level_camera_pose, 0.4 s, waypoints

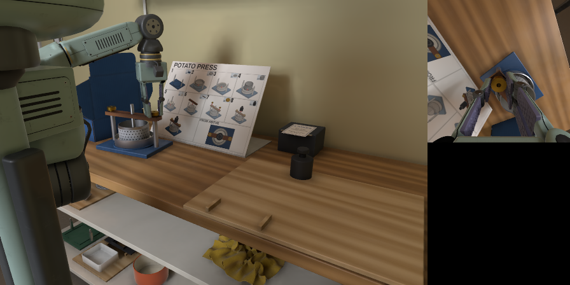R -189 219 943, 0 100 0, -89 0 -45, 27. Base. Camera 356, 0 33 94, 100 0 0
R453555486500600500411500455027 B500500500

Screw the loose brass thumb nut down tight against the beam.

R453555486500600500400500497017
